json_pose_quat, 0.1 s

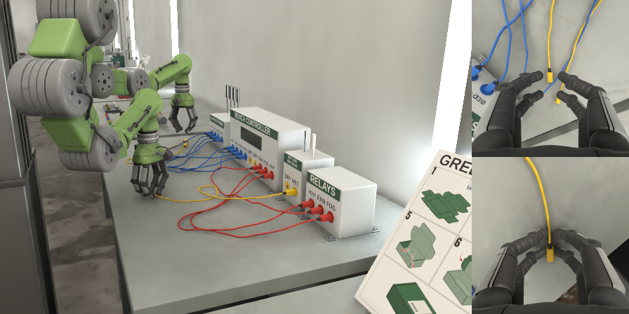R 233 56 15, 0 0 -100, -83 -55 0, 8, tips 18 -11 147, 18 13 147, -18 13 147, -18 -15 146. L 452 542 83, 0 0 -100, -82 57 0, 22, tips 18 19 147, 18 -19 147, -18 -19 147, -18 19 147. Base. Camera 68 -1069 454, 34 89 -29, 93 -36 0
{"right": {"position": [0.233, 0.056, 0.015], "rotation": [0.003, 0.881, -0.474, 0.000], "gripper": 0.008, "thumb": [0.018, -0.011, 0.147], "index": [0.018, 0.013, 0.147], "middle": [-0.018, 0.013, 0.147], "ring": [-0.018, -0.015, 0.146]}, "left": {"position": [0.452, 0.542, 0.083], "rotation": [0.000, 0.463, -0.887, 0.001], "gripper": 0.022, "thumb": [0.018, 0.019, 0.147], "index": [0.018, -0.019, 0.147], "middle": [-0.018, -0.019, 0.147], "ring": [-0.018, 0.019, 0.147]}, "base": [0.000, 0.000, 0.000]}

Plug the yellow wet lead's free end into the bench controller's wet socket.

{"right": {"gripper": 0.000, "thumb": [0.018, -0.006, 0.147], "index": [0.018, 0.008, 0.147], "middle": [-0.018, 0.010, 0.147], "ring": [-0.018, -0.010, 0.146]}, "left": {"gripper": 0.023, "middle": [-0.018, -0.020, 0.147]}}
